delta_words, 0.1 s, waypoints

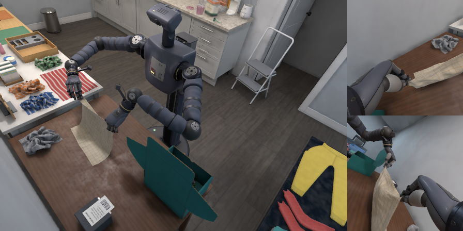R -447 821 902, 25 76 -60, 28 -65 -71, 0, tips 15 43 125, 21 51 126, 5 47 126, -13 47 122, -28 49 110. L -225 821 697, -16 98 13, 67 2 74, 0, tips 15 -48 124, 25 -50 126, 3 -48 125, -13 -47 121, -27 -49 109. Base. Camera 1057, 8 71 70, 99 -11 0

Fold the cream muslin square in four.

R right 10 down 11 away 11 tipnear 1 ccw 3t503527489i499483493m500494497r500500500l500501500 L right 10 down 12 away 12 tipnear 3 tipleft 2t503480491i494513494m502506497r500500500l500500500
